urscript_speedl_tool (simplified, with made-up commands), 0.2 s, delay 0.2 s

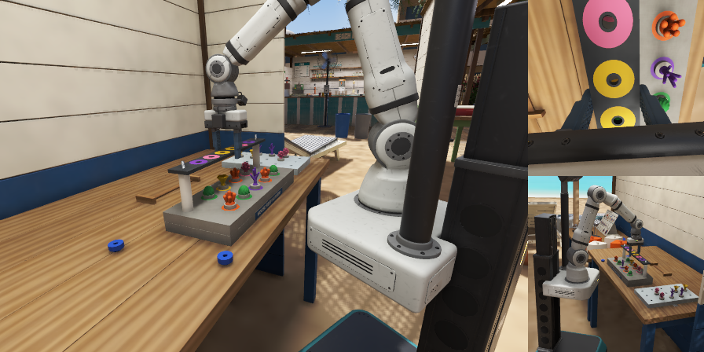R -107 169 741, 0 100 0, 92 0 -40, 54. Base. Camera 314, -1 31 95, 100 2 0

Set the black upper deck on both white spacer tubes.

speedl(in_tool([0.000, 0.000, 0.000, 0.00, 0.00, 0.00]), a=5)
rq_move(102)
set_base([0.000, 0.000, 0.00])
